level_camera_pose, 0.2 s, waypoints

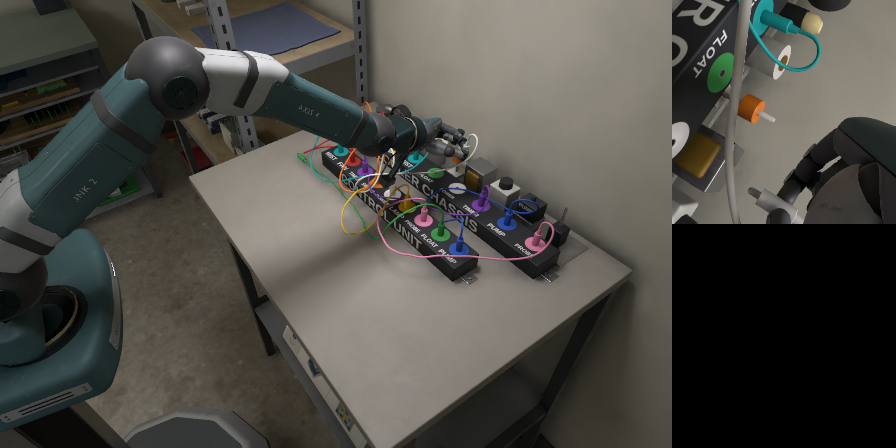R 225 555 772, 91 39 -14, 12 8 99, 0, tips 18 35 106, 19 56 108, 7 46 62. Base. Camera 1537, -5 69 72, 100 8 0
R556639443591539486512508599000t500500500i500500500m500500500 B500500500

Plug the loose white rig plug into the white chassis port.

R556639443591539485513508599000t501511494i502488493m500500499
